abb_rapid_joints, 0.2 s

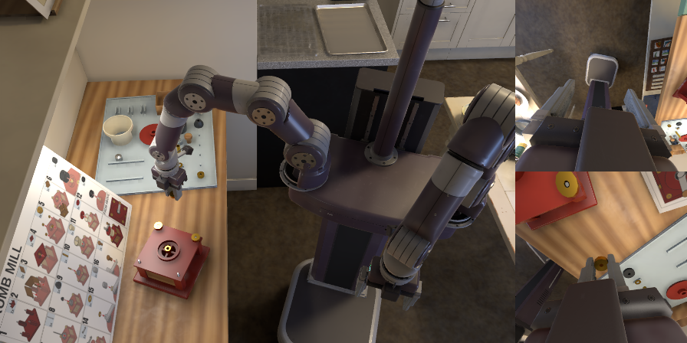R joints 86 40 36 83 0 22 -75, 88 -590 120, 0 -1 -100, -18 -98 1, 25. L joints -25 7 16 117 0 40 25, 345 56 336, 0 0 -100, 0 -100 0, 94. Torso joints 880. Base. Camera 819 -92 1292, -60 -18 -78, -29 96 0
T_ROB_R: MoveAbsJ [86.0,39.7,35.6,82.5,-0.4,21.7,-75.3], vmax, fine, tool0;
T_ROB_R: g_MoveTo 25.1;
T_ROB_L: MoveAbsJ [-24.7,6.7,15.9,117.0,0.0,40.3,24.6], vmax, fine, tool0;
T_ROB_L: g_MoveTo 94.0;
Set_torso [879.6];
Set_base [0.0,0.0,0.0];

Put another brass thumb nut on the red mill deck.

T_ROB_R: MoveAbsJ [79.5,38.1,34.6,82.9,-0.2,23.7,-90.8], vmax, fine, tool0;
T_ROB_R: g_MoveTo 20.7;
T_ROB_L: MoveAbsJ [-24.6,6.7,15.9,117.0,0.1,40.3,24.5], vmax, fine, tool0;
